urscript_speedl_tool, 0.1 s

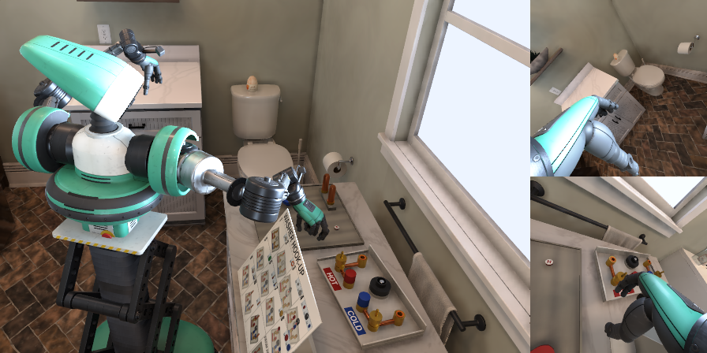R 193 957 1094, -3 100 4, 90 4 -43, 57, tips 15 11 124, 24 84 125, 6 83 125, -10 41 66, -22 39 59. L -394 647 1535, 0 100 0, -22 0 -97, 96, tips 15 12 123, 21 -106 124, 4 -106 125, -13 -107 122, -28 -104 102. Base. Camera 1884, 3 56 83, 100 -4 0

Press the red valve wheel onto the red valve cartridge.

speedl(in_tool([0.147, -0.192, 0.072, -0.06, -0.09, -0.80]), a=5) # right
rq_move(101) # right
set_thumb([0.000, 0.000, 0.000]) # right
set_index([0.000, 0.000, 0.000]) # right
set_middle([0.000, 0.000, 0.000]) # right
set_ring([0.000, 0.000, 0.000]) # right
set_little([0.000, 0.000, 0.000]) # right
speedl(in_tool([0.000, 0.000, 0.000, 0.00, 0.00, 0.00]), a=5) # left
rq_move(0) # left
set_thumb([0.000, 0.000, 0.000]) # left
set_index([0.000, 0.000, 0.000]) # left
set_middle([0.000, 0.000, 0.000]) # left
set_ring([0.000, 0.000, 0.000]) # left
set_little([0.000, 0.000, 0.000]) # left
set_base([0.000, 0.000, 0.00])
